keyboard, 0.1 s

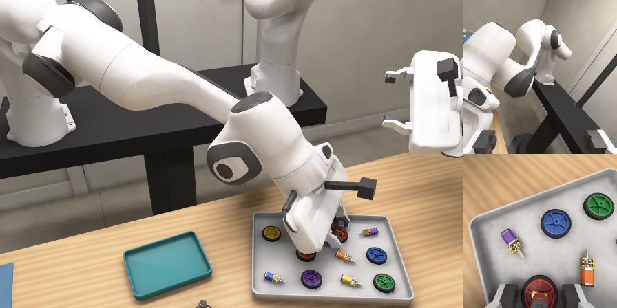R 189 574 536, 57 78 -27, -43 0 -90, 40. L 284 389 677, -97 2 23, 19 -45 87, 80. Camera 596, 0 60 80, 100 0 0

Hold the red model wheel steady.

R> a2 r6 w1 z8
